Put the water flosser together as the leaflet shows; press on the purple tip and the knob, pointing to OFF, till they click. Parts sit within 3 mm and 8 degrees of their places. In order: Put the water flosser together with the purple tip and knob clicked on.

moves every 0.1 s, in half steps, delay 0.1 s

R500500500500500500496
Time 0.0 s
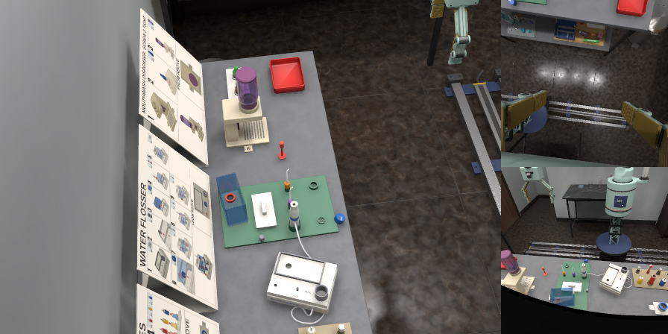C554 R614823588500600500490500600176e676662524

R494500489500498500500
R482500470500494500488
R467500446500490500500
R455500423500484500492
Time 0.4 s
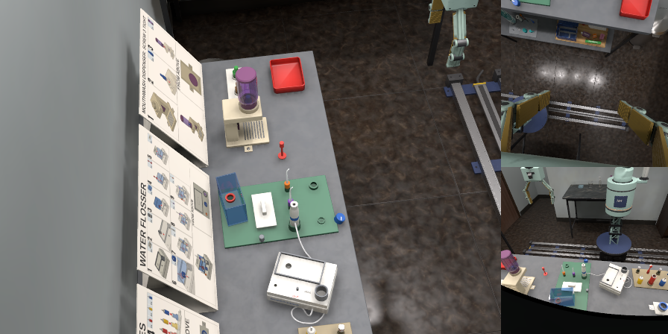C554 R611823584500600500487500599164e675661522

R448502409500482500500
R446502404500480500491
R446504404498480499500
R445502406498482499492
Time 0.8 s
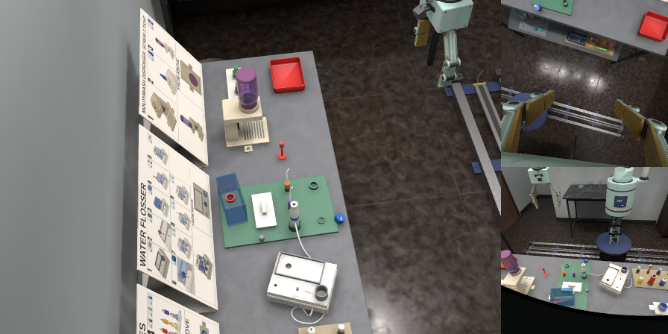C554 R600824565500600501474499597147e669659512

R445504406497482501500
R446504404497480501491
R446506404497480501500
R444506405497480501491
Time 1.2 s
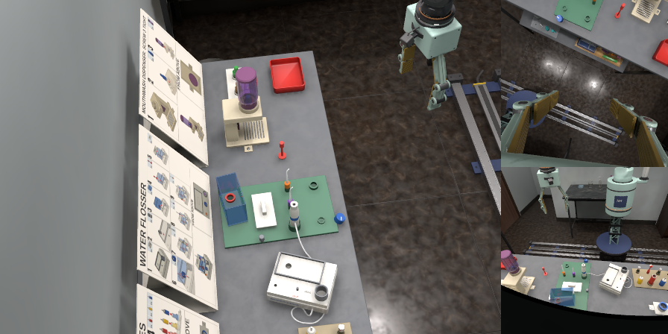C554 R589825544501600501460499592131e662658501

R445508408497482501500
R445508406497482501492
R445508406497482501500
R445508406497480503491
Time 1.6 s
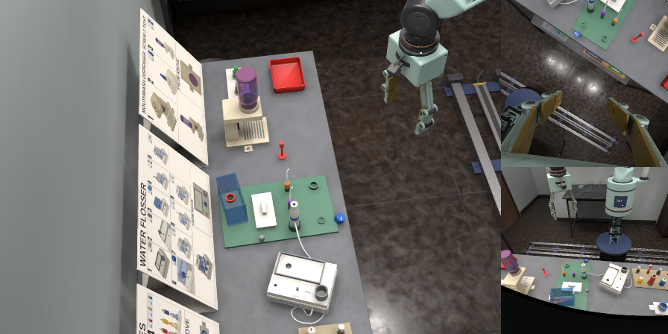C554 R578826524501600501448499585115e654659489

R445510406497480503500
R445512406497482501491
R445512406497482501500
R447512407497480501492
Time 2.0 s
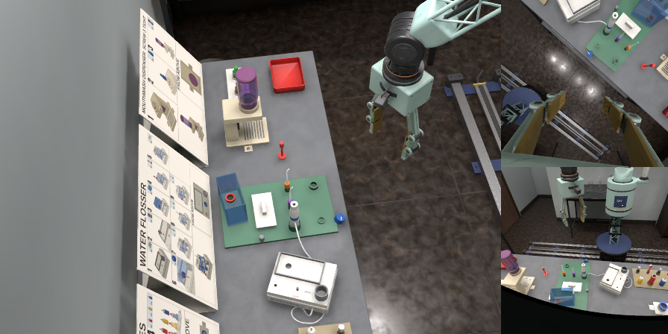C554 R566829504501600501437500577098e647661478

R447512407497480501500
R445514406497482503492
R445516406497482503500
R447516407497480501491
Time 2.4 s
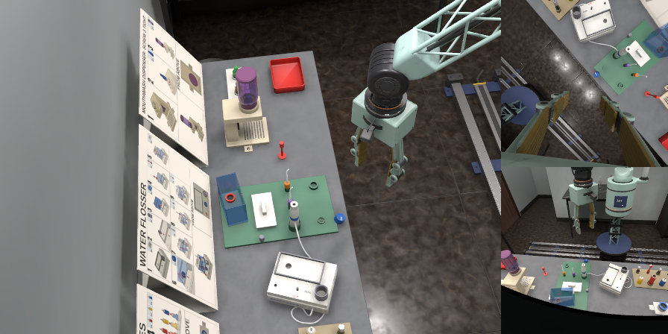C554 R555831484501600501426500568082e639666467

R445518406497480501500
R446520409497482503491
R446520409497482503500
R447522407497480503492
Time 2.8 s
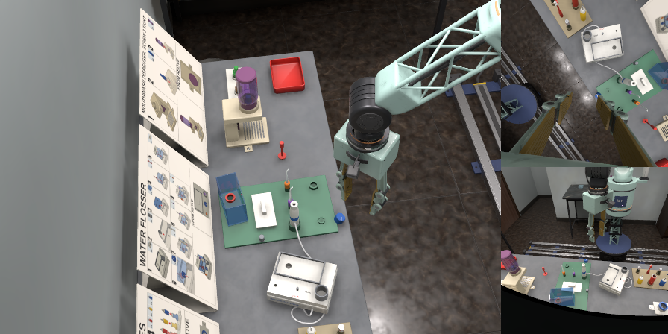C554 R544835464502600501418501557065e632672455

R445528408497480501500
R448528409498482504494
R446532409498482504500
R450536410498480504500
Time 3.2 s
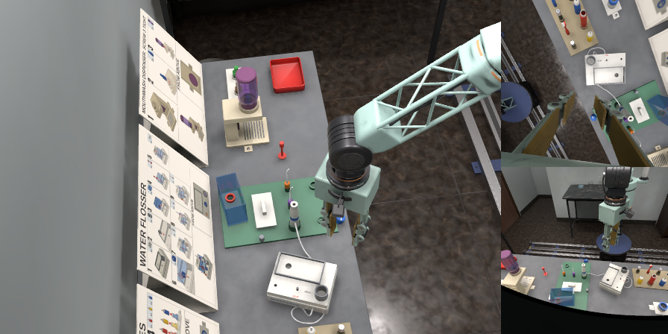C554 R533841444502600501410502544052e624681444

R450542415497480503500
R454550421497482503500
R463546436498486504500
R474538456498490504500
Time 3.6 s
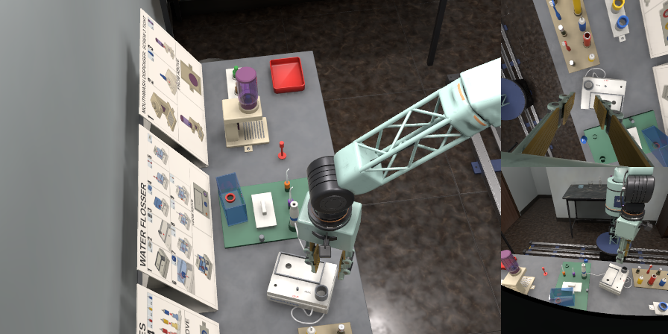C554 R523850427503600501405502531052e616693433

R486522478498494504500
R493508495
hold
R501498503497500503500
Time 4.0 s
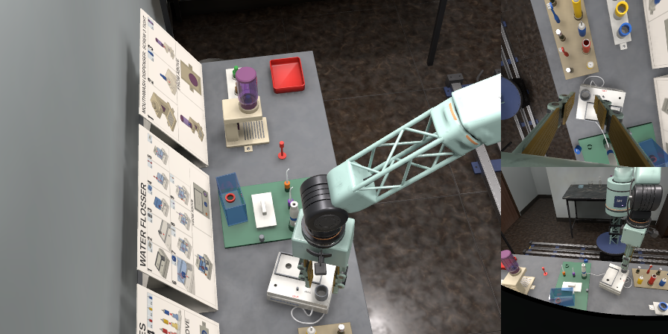C554 R520854422502600501404502528052e613699429

hold
R500500500
R500500500500500500500
hold
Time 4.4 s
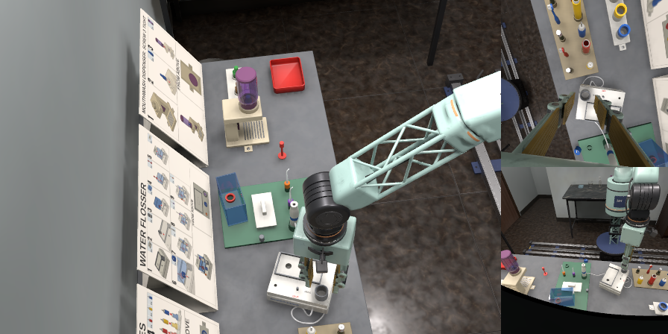C554 R520854422501600499404501527052e614698430

R500500500
hold
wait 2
R497520501
R496542500
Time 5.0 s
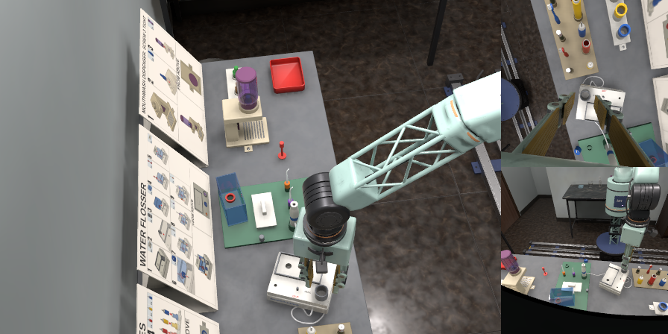C554 R520854422501600500404501527052e614698430

R496560500
R500560500
R500546500
R500528500
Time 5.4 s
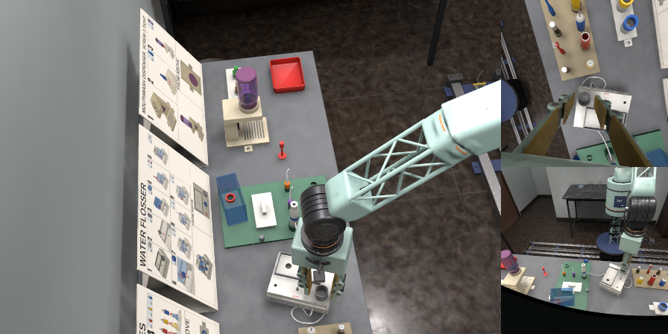C554 R519865422502600500404502527052e610706430

R500512500
hold
hold
hold
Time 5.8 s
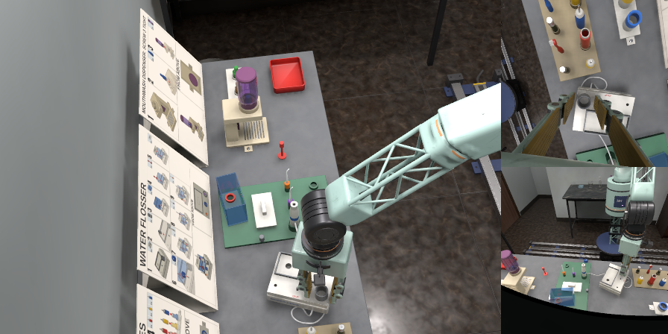C554 R519868422501600500404501527052e609708429

R500498500500500500460
R500500500500500500460
R500500500500500500460
R500500500500500500460
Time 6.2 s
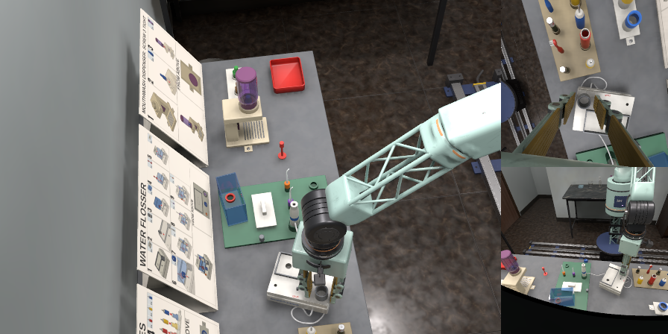C554 R519868422501600500404501527044e609708429

R500500500500500500463
hold
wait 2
R500490500
R499482502
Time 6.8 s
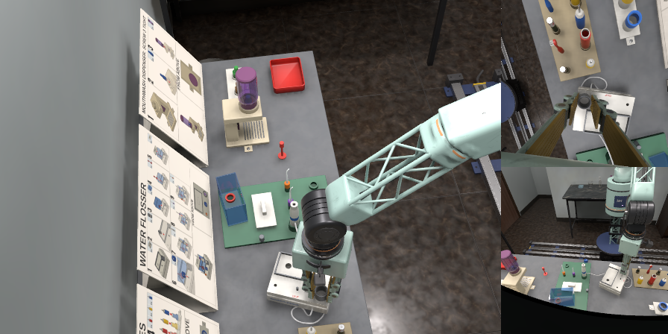C554 R520868422501600500404501527032e609708429

R492480503499494502500
R485482504499488502500
R477492507501482503500
R475494507503478503500
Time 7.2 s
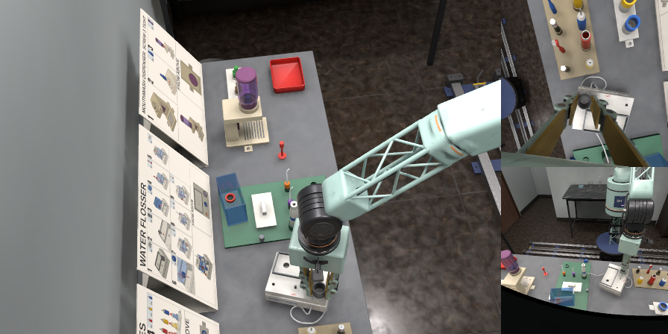C554 R518865423502600499403503522033e609707430

R475496507503478503500
R480494506501480503500
R487496505
R497496503501496503500
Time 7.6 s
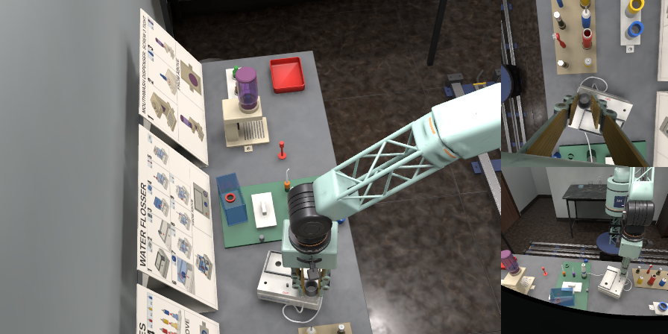C554 R513865424502600500400502508032e607711431

R500498500
hold
hold
hold
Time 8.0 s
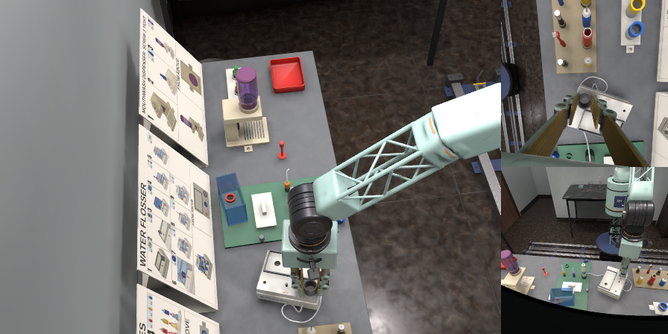C554 R513865424502600500400502508032e607711431

hold
hold
R492496499499488502500
R486496498499478502500
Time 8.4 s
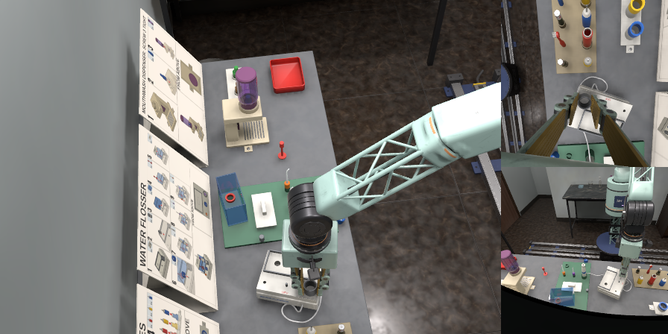C554 R513865424502600500400502507032e607711431

R479494497499472502500
R477494497499472502500
R479494497501474503500
R484496497503478503500
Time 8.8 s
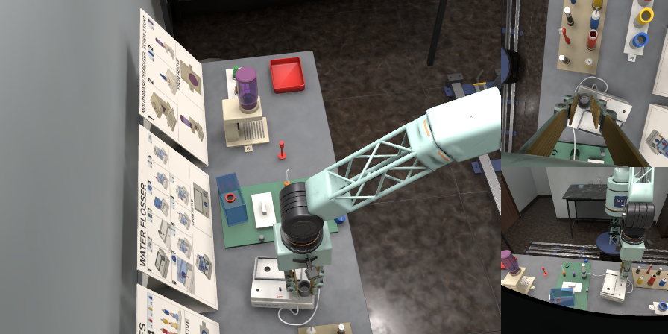C554 R509865424502600499401502488032e606715431

R490496498501486503500
hold
hold
hold
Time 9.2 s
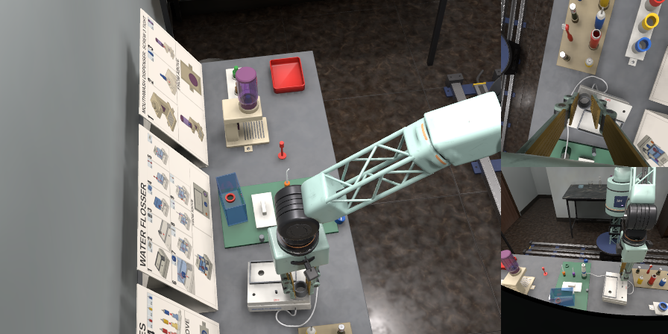C554 R507865424502600500402502480032e605717430

hold
hold
hold
R501502498
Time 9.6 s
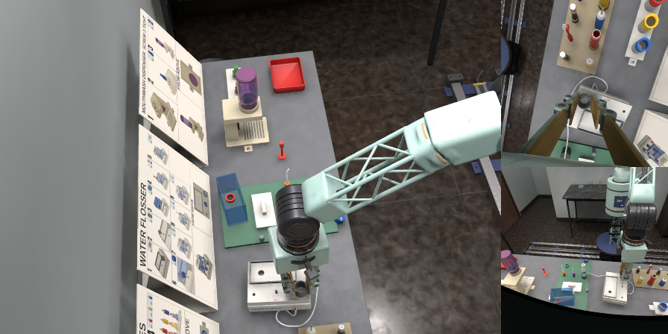C554 R507865424502600500402502480032e605717431

R503508499
R502512501
R503510503
R508506506500500500500
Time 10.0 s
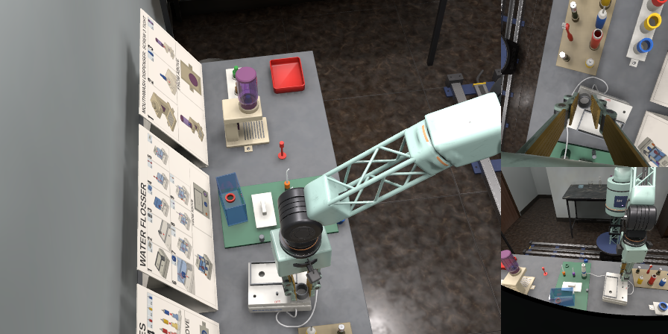C554 R508867423501600500402501479032e605717430

R515502505
R520500504
R518500504
R514500504
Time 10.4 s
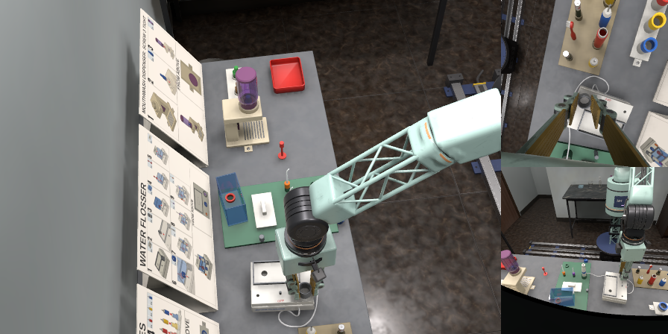C554 R510868424500600500402500479032e606714431

hold
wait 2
R504500500501502498516
hold
hold
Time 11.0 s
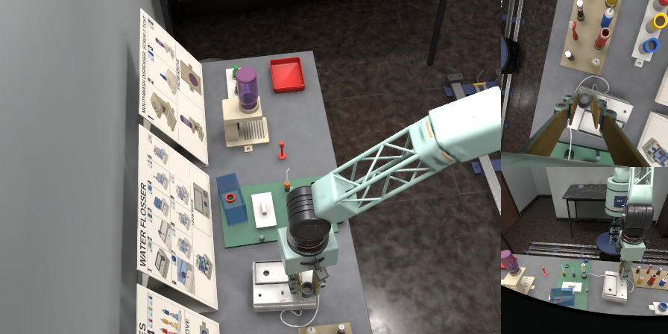C554 R511868424500600500402500479032e606713431

hold
hold
hold
hold
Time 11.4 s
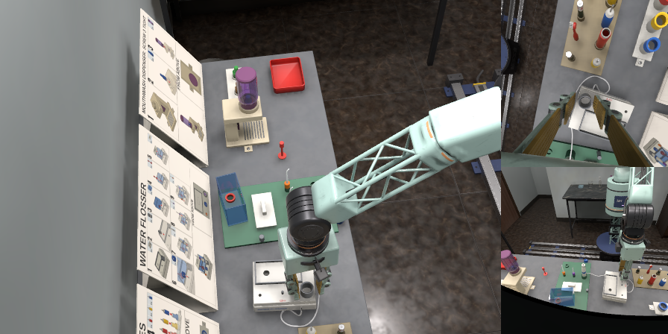C554 R512868424501600500402501479048e606713431

hold
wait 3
R500482500
R499460502
R498436504
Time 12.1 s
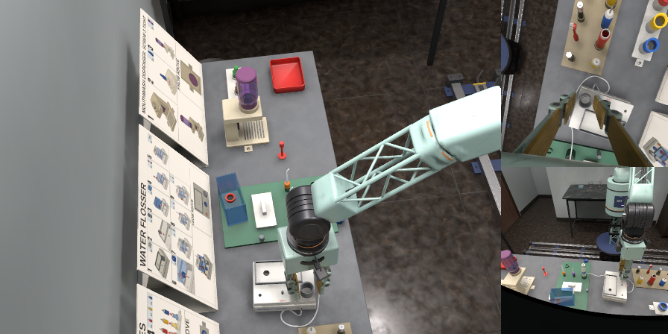C554 R511865424501600500402501480048e606713431

R493430510
R478450536498506499500
R458476567498512499497
R445504585499514497500
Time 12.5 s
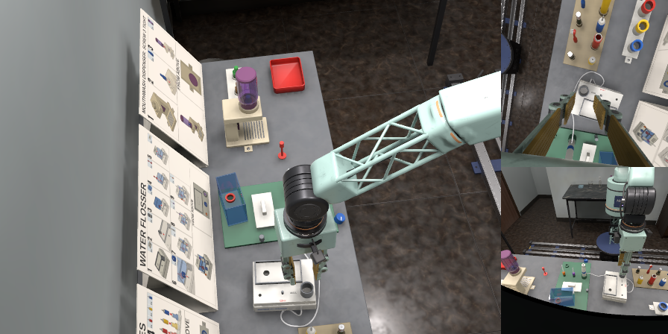C554 R508853429500600500402500482048e609706433

R444514587500514500494
R445522585500514500500
R445528585501514503497
R446536583501514503500
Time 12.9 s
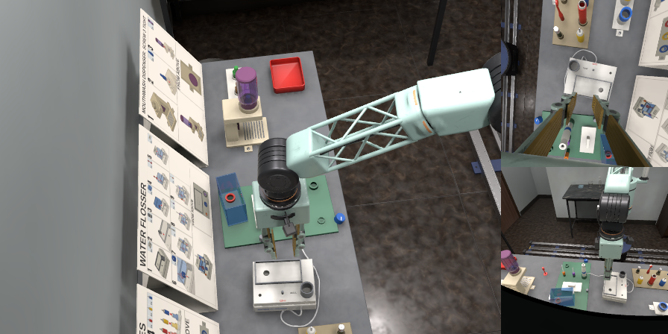C554 R496855447502600499400502492040e603720444

R449540580501514503497
R452552575501514503500
R456560564502514505500
R469552545502512505500
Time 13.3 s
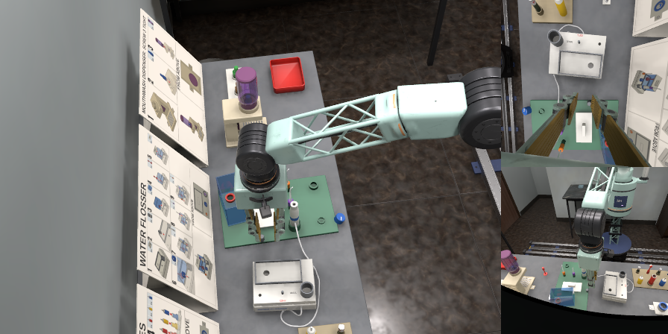C554 R486864463502600499400502503036e598741453

R481540529
R491524511
R497510503501502503500
hold
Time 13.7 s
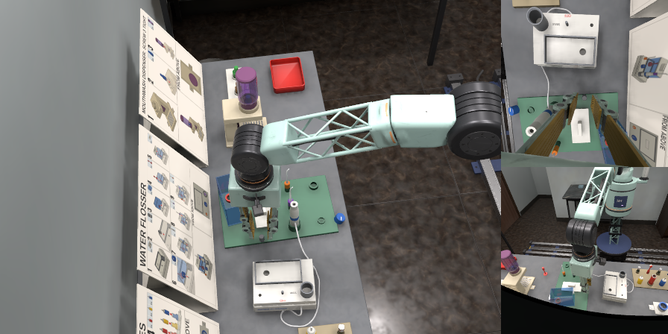C554 R483871468501600499400501507036e595755457

hold
hold
hold
hold
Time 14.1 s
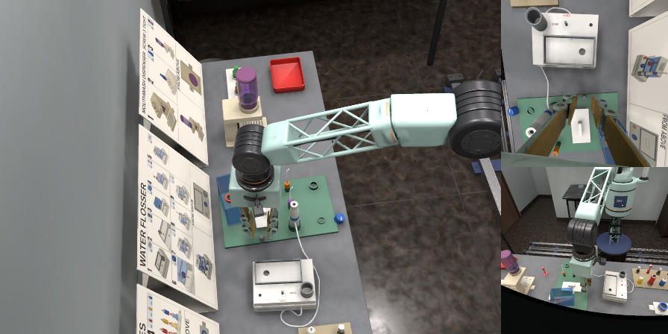C554 R483871468500600499400500507036e596754457

R499512502502500501494
R498524504
R499528502502500501500
R499520502
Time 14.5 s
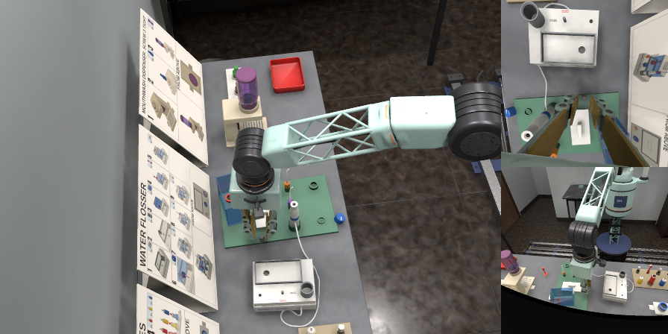C554 R483874468500600500400500507030e595755457

R500508500
hold
hold
hold
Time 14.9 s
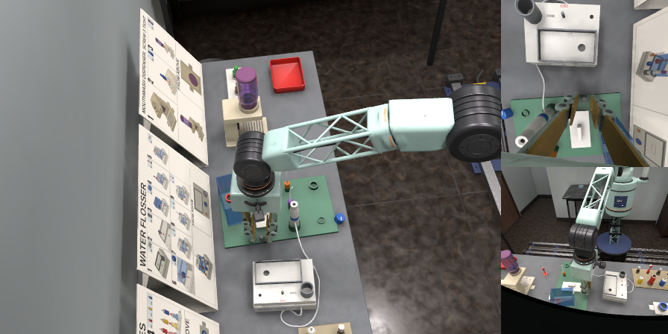C554 R483876468500600500400500507030e595757457

hold
R500500500500500500470
hold
hold
hold
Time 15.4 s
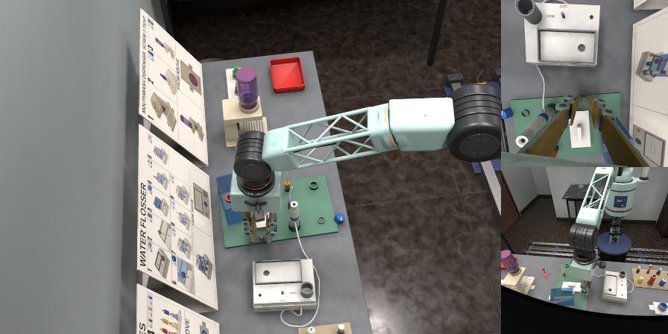C554 R483876468500600500400500507024e595756457

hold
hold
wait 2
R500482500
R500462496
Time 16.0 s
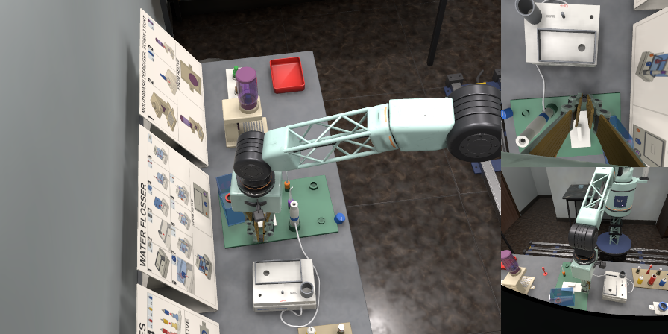C554 R483876468500600500400500507012e595756457

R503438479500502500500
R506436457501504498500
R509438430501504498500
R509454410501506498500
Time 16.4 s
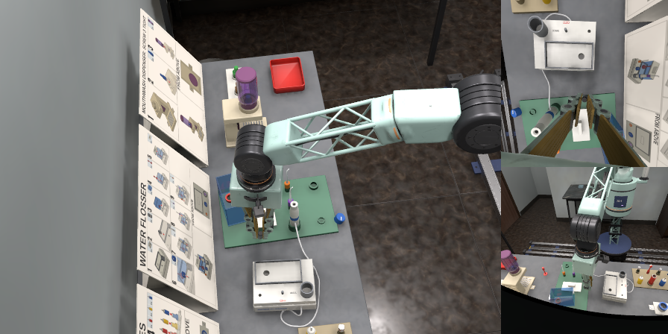C554 R483865464499600500400499509014e597746454

R511480402499506497500
R510502404499506497500
R507520429
R505526459498504499500
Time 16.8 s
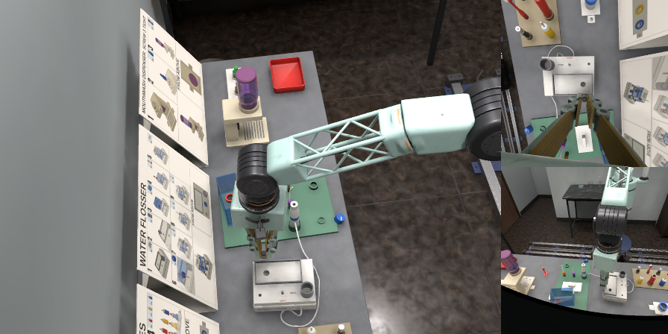C554 R485860444499600501401499513013e598738443

R503520484
hold
R500498500
hold
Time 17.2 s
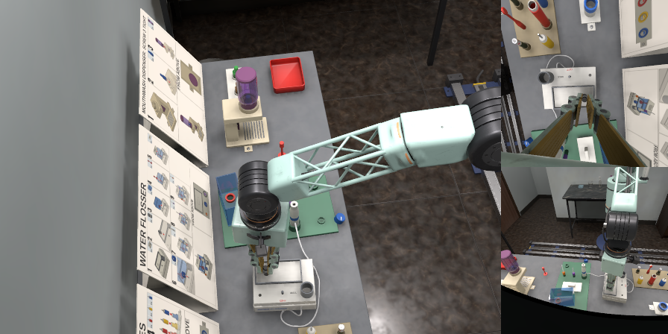C554 R486864439500600501401500515013e597740440

hold
hold
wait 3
R500502500
R502508501498500499500
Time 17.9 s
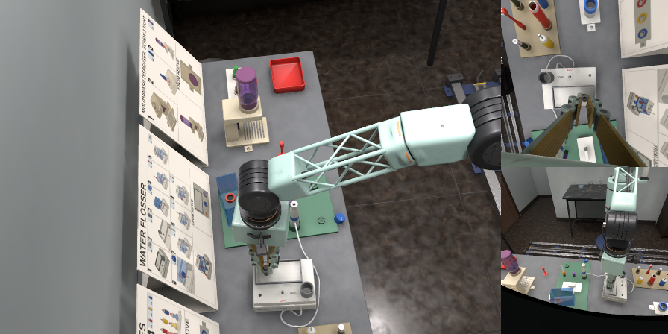C554 R486863439500600500401500515012e598739440

R502512501
R500512500
R500510500
R500512500
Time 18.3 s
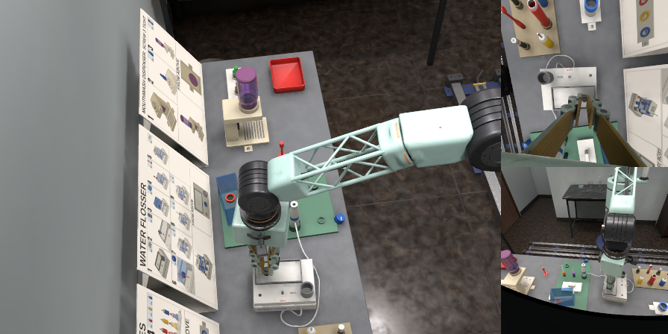C554 R486866439500600499401500515012e597741440

R500512500
R500512500
R500510500
R500512500
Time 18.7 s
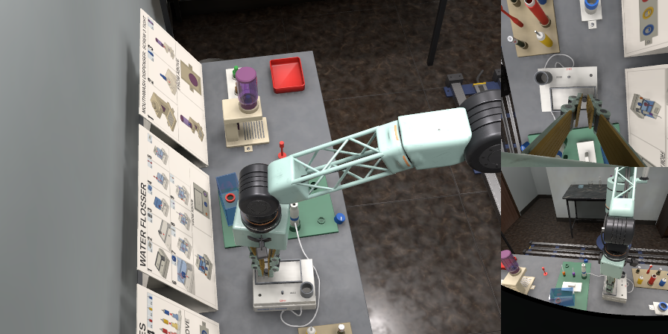C554 R486868439500600499401500515012e597742440

R500510500
hold
R500500500
hold
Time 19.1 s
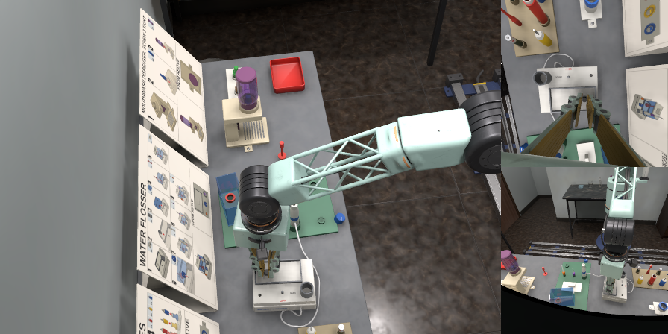C554 R486869439500600499401500515012e597743440

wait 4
R500500500500500500510
R500500500500500500507
hold
hold
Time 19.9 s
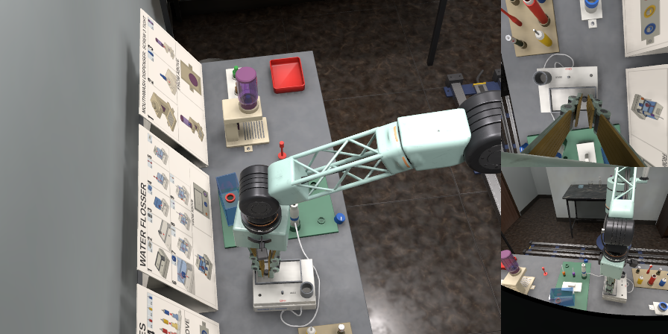C554 R486869439500600499401500515018e597743440

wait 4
R500482500
R498460504500502500500
R488440527498518505500
R477440553496536509508
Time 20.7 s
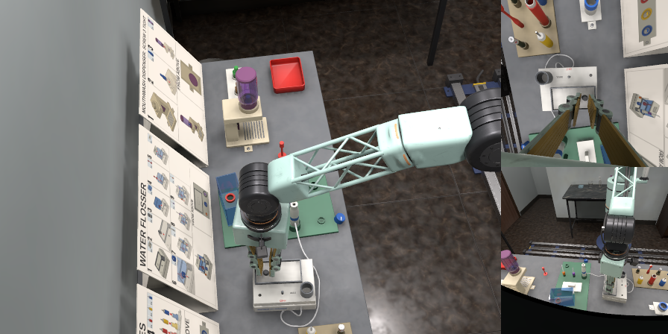C554 R486865439500600499401500515020e597740440

R471454570493546512500
R470466574493546512531
R472478573493544512500
R471484570493540512539
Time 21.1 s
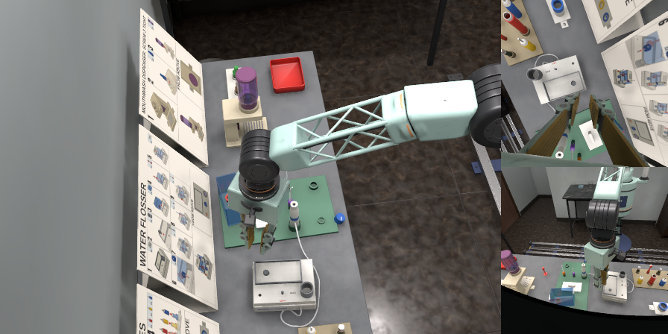C554 R481855452492600497410494544034e599733449

R472486569493538512500
R470488568491538511532
R470490568491538511500
R469492570491538511536
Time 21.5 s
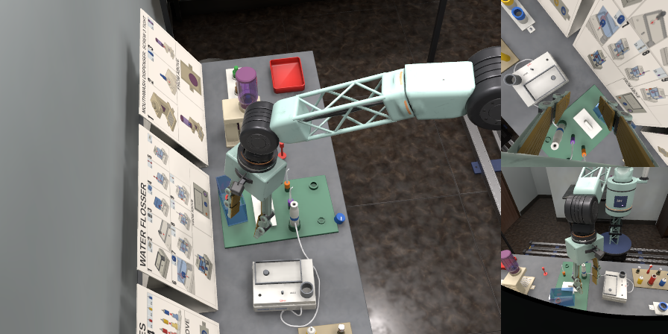C554 R474852467483598494428492568082e600733459

R470494568489536510500
R472500569489536510532
R471504570486538511500
R471504570486538511500
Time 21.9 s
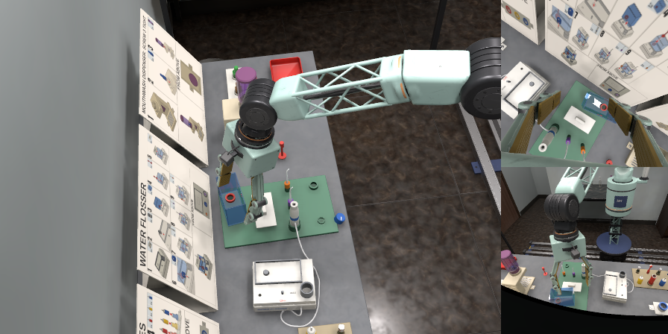C554 R468851481476597492450494586128e601736468

R474508559489532510500
R480514541492522508500
R489510519496512505500
R497502507
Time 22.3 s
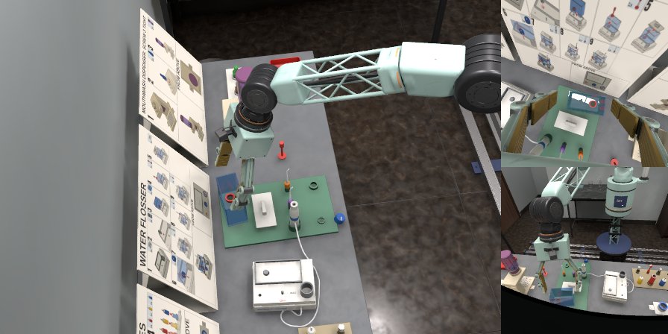C554 R463852493469594490471501596136e601742476

R500498500
hold
hold
hold
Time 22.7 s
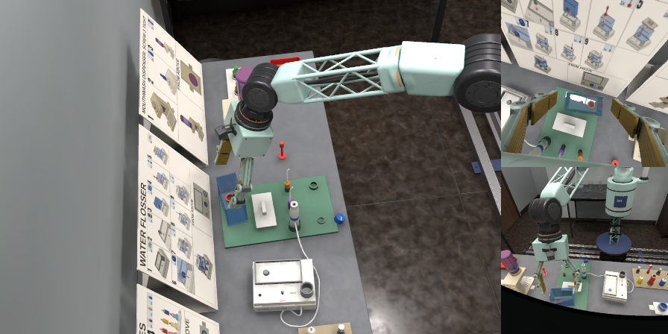C554 R463853494468594490473501596136e601742477

hold
hold
R500518500501500503500
R500538500
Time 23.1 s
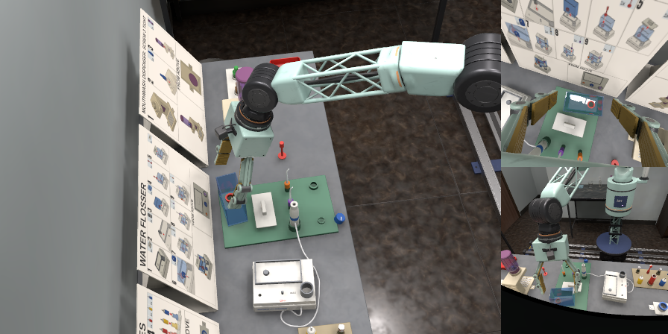C554 R462853494467594490473501596136e601742477

R500552500
R500550500
R502538501
R499524502
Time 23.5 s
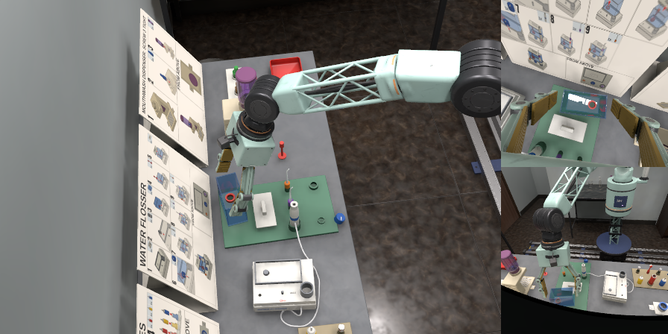C554 R463863494467594490473500596136e600746477

R500510500
hold
hold
hold
